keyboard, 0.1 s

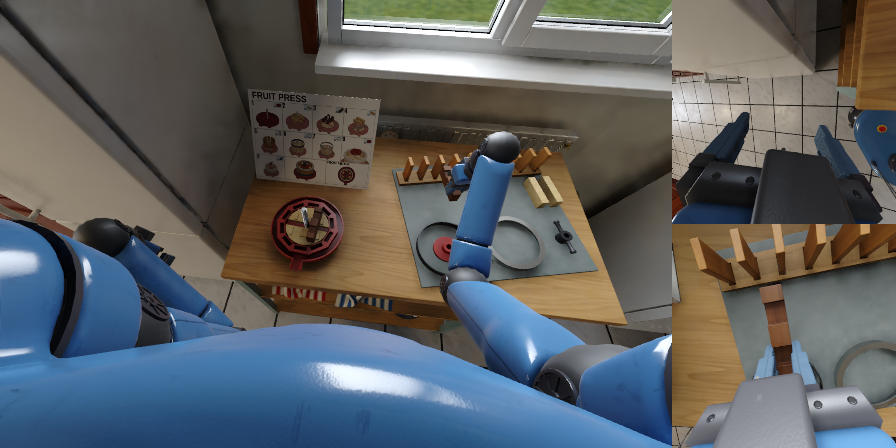R 360 647 468, -1 98 22, 100 -1 10, 23. L -476 617 253, -30 92 27, 87 38 -32, 94. Base. Camera 785, 0 88 47, 100 0 0

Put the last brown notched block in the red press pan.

R> a22 r8 w1 i1 e1 x23
